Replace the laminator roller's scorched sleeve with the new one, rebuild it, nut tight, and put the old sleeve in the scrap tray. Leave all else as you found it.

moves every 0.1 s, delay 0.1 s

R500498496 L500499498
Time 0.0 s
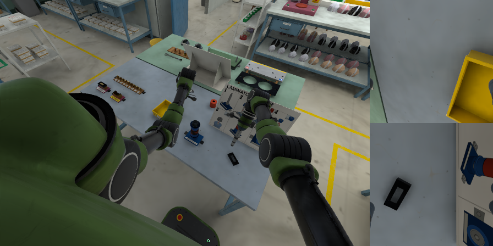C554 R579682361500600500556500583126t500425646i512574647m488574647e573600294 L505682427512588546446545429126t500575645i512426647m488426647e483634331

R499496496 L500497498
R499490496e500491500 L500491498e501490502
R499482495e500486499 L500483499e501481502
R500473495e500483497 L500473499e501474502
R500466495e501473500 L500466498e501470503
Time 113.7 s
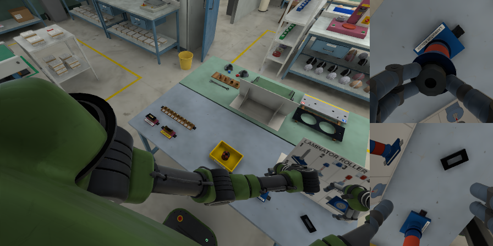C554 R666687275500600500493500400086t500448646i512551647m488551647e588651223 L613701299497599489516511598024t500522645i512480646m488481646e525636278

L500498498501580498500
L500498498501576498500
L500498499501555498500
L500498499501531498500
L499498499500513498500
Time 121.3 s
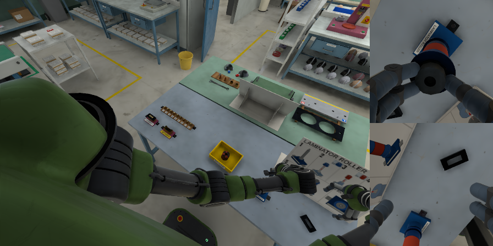C554 R666687276500600500493500400086t500448646i512551647m488551647e587651223 L613701300499600491515509598024t500522645i512479647m488481646e525635278

Lt500489496i500509497m500508497
L497498499t500499500i500501500m500501500
Lt500501500i500498500m500499500
L498495499t500502500i500497500m500498500
L498484499t500503500i500496500m500497500
L496472500t500507500i500492500m500490500
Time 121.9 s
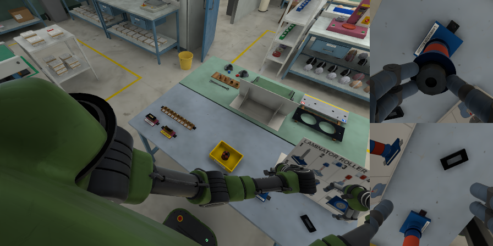C554 R666687276500600500493500400086t500448646i512551647m488551647e588651224 L613699300499600491516509598031t500526645i512476647m488478647e525636278

L483467505501500500500t500518500i500485500m500482500
L466469510502500500500t500518500i500482500m500481500
L449476516504500499500t500512500
L437484520504500499500
L430489523505500499500
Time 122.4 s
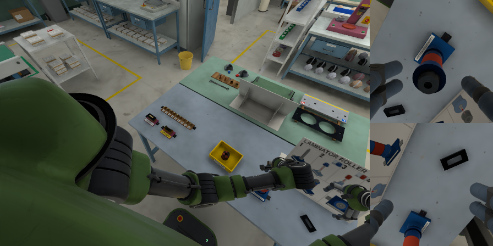C554 R666687276500600500493500400086t500448646i512551647m488551647e587651224 L600689304500600494516506598068t500543645i512458647m488459647e512645278

L429492523505500500500
L438493520505500500500m500499500
L450495515
L468497510
hold
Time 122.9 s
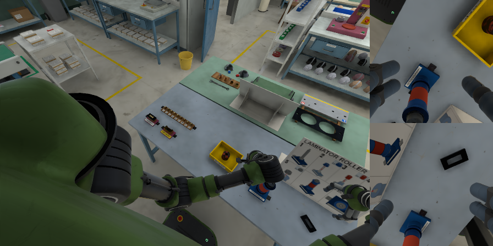C554 R666687276500600500493500400086t500448646i512551647m488551647e588651224 L578686312501600499517501599069t500543645i512457647m488457647e493653277

hold
hold
hold
hold
hold
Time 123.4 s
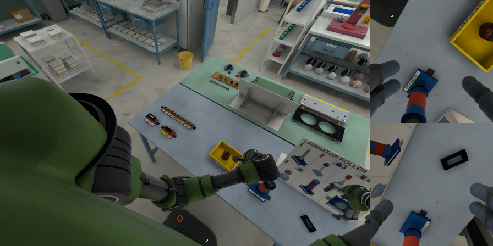C554 R666687276500600500493500400086t500448646i512551647m488551647e588651224 L577686312500600500516500599069t500543645i512457647m488457647e492654277

hold
hold
hold
hold
hold
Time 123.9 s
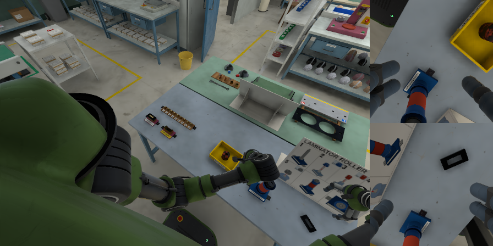C554 R666687276500600500493500400086t500448646i512551647m488551647e588651224 L577686312500600500516500599069t500543645i512457647m488457647e492654277

done
